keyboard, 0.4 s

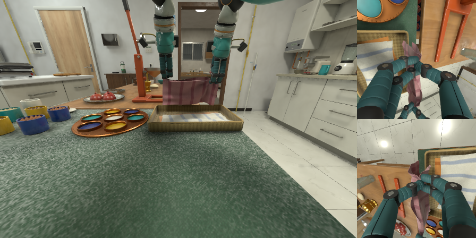R 141 31 512, 0 90 43, 1 43 -90, 0, tips 0 6 139, 12 16 145, -12 15 145. L -41 20 499, 0 90 43, 1 -43 90, 0, tips 0 3 139, 12 -3 141, -12 10 141. Base. Head 0 22. Camera 179, 0 38 93, 100 0 0

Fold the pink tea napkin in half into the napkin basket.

R> f27 s13 L> f28 s12
